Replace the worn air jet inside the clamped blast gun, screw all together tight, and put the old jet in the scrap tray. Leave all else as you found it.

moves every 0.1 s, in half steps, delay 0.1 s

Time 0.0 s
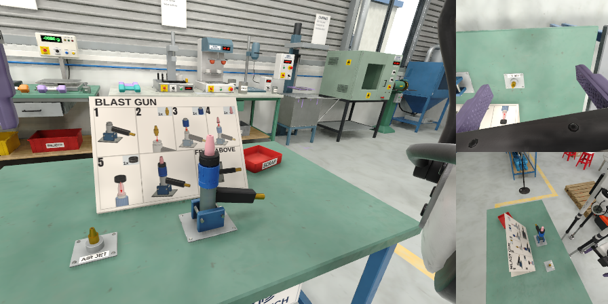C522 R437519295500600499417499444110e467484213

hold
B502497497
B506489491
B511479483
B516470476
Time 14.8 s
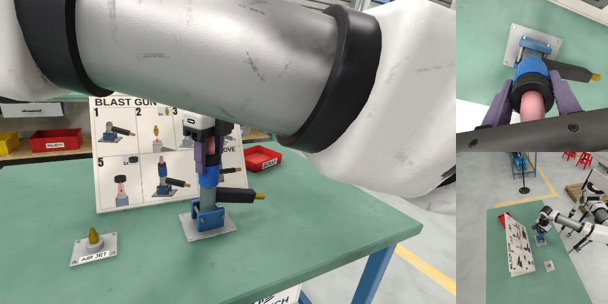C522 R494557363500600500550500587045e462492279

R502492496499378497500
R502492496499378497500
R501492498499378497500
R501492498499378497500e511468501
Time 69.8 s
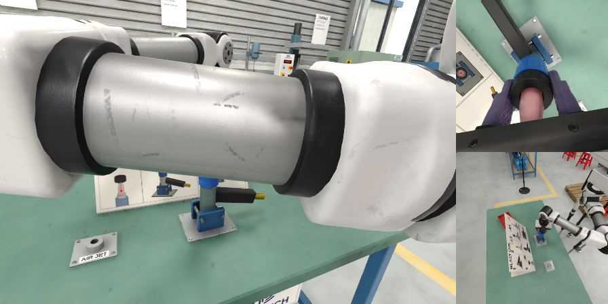C522 R494556363500600500493500400044e460506280

R501500498502622501500e499522502
R501500498504622502500
R501500498504622502500
R502500496502620501500
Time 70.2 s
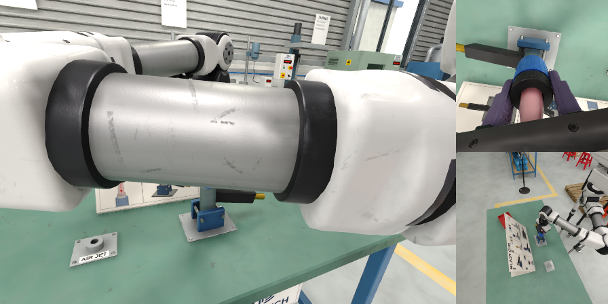C522 R494556363500600499421500438044e460510281

R502500496502620501500
R502500496502614501514
R500500496500576500500
hold
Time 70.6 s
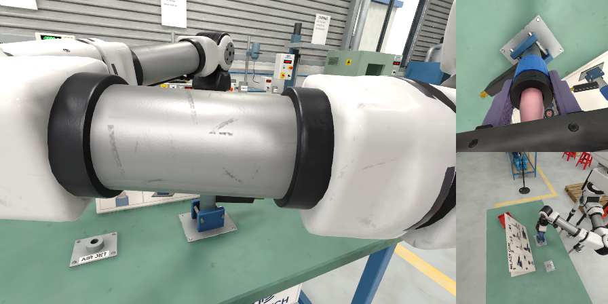C522 R494556363500600500401500513044e460512281

hold
hold
hold
hold
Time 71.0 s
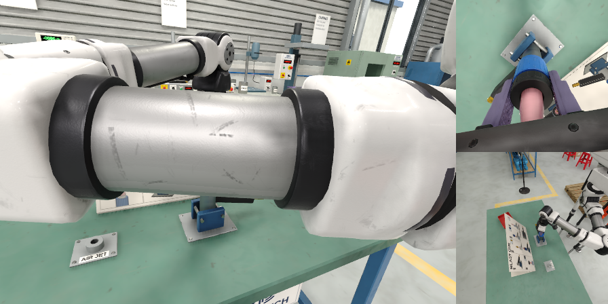C522 R494556363500600500402500519049e460512281

R500500500
hold
hold
hold
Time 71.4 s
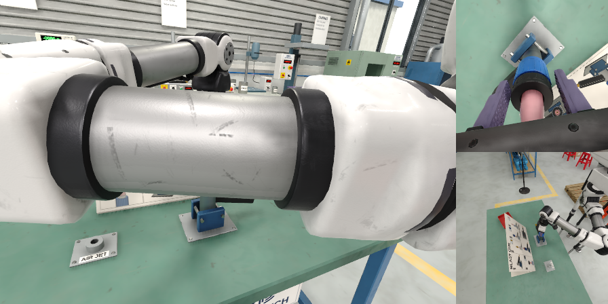C522 R494556363500600500402500519058e460512281

R500498500501456498500e499502497
R500498500501410498500
R500498500500384500500
R500496500498382499500
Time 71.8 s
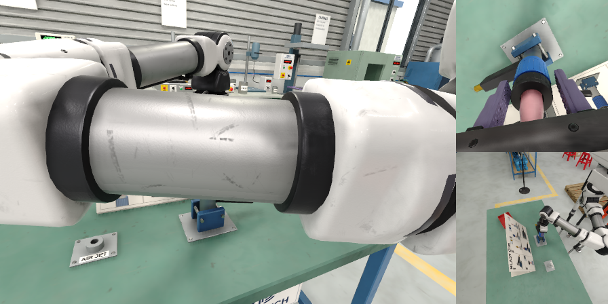C522 R494556363500600500402500480058e460512280

R500496500498382499500e499488497
R500496500498380499500
R500496500500382500500
R500498500501382498500
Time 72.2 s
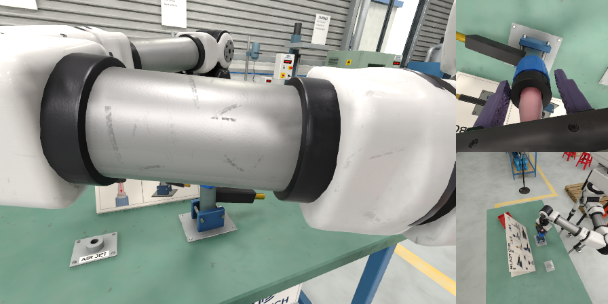C522 R494555363500600500448500415058e460509280

R500496500501382498500
R500496500499382497500
R500496500498382499500
R500498500498382499500e501482498
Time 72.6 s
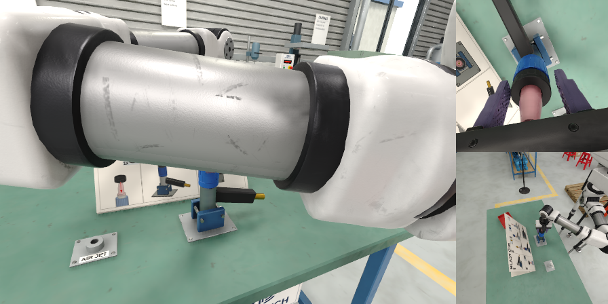C522 R494554363500600500526500404058e460505280

R500498500500382500500
R500496500500382500500
R500496500500382500500
R498496499501382498500
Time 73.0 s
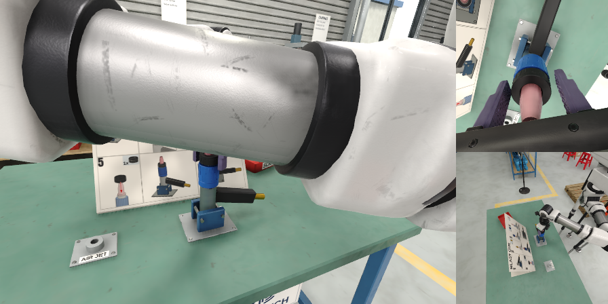C522 R494554363500600500588500453058e461501279

R500496500501382498500
R500496500499382497500
R499496502498382499500e504478502
R500496500498380499500
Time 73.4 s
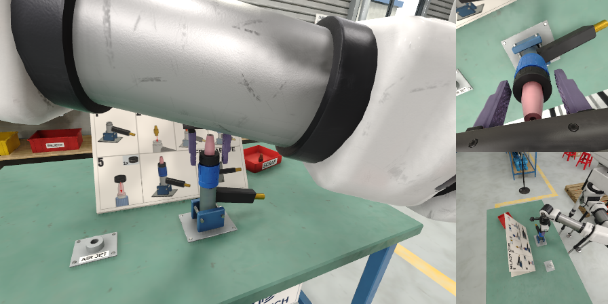C522 R494553363500600500595500533058e462495279

R500496500500382500500
R500496500500382500500
R500498500500382500500
R500496500501382498500
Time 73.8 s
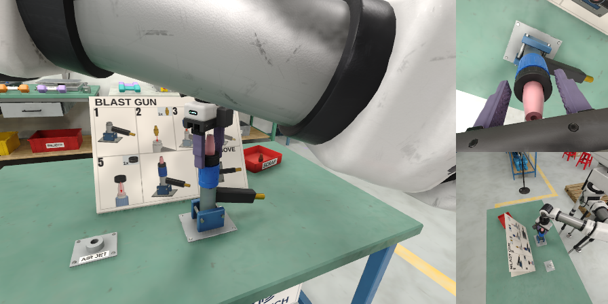C522 R494552363500600500541500591058e463489278

R500496500501382498500
R500496500499382497500
R500496500498382499500
R500496500498390499500
